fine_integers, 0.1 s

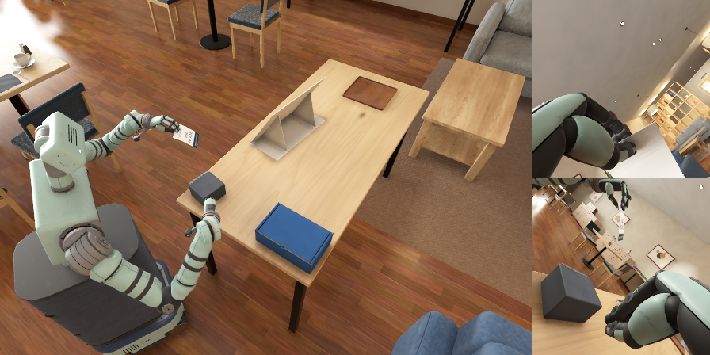R 494 -161 164, 20 42 -88, 38 80 47, 0, tips 11 33 104, 18 40 105, 4 41 105. L 494 175 301, 63 -62 -47, -33 33 -88, 0, tips 13 -35 103, 18 -43 105, 3 -44 105. Base. Camera 332 -905 1195, 31 58 -76, 88 -48 -1
49373,-16106,16433,6546,28763,7144,0,1144,3288,10377,1837,3959,10461,387,4093,10503,49378,17541,30147,-9174,22116,-13342,0,1276,-3532,10311,1768,-4339,10487,289,-4434,10453,0,0,0

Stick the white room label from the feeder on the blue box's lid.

49357,-16176,16431,6548,28761,7167,0,1256,3600,10267,1856,4072,10466,391,4062,10489,49360,17465,30166,-9171,22125,-13318,0,1400,-4533,9900,1699,-3510,10084,329,-4148,10334,966,-4611,323
